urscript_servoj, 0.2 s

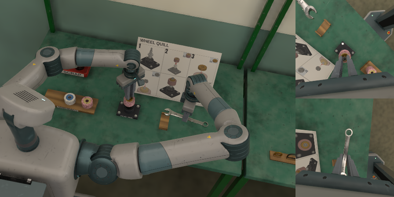R joints -36 109 24 110 -80 72 -51, 488 -518 136, 0 0 -100, -98 18 0, 17. L joints 87 -15 -85 68 -95 94 132, 552 -239 135, 0 0 -100, -76 65 0, 16. Torso joints 698. Base. Camera -379 -376 1442, 58 3 -81, 17 -98 8
servoj([-0.6330, 1.9035, 0.4152, 1.9263, -1.4004, 1.2481, -0.8956]) # right
rq_move(221) # right
servoj([1.5196, -0.2696, -1.4848, 1.1820, -1.6558, 1.6414, 2.3074]) # left
rq_move(223) # left
set_torso([0.698])
set_base([0.000, 0.000, 0.0000])

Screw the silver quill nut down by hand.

servoj([-0.6314, 1.9030, 0.4153, 1.9269, -1.4002, 1.2493, -0.8954]) # right
rq_move(237) # right
servoj([1.5280, -0.2691, -1.4973, 1.1828, -1.6423, 1.6329, 1.8365]) # left
rq_move(235) # left
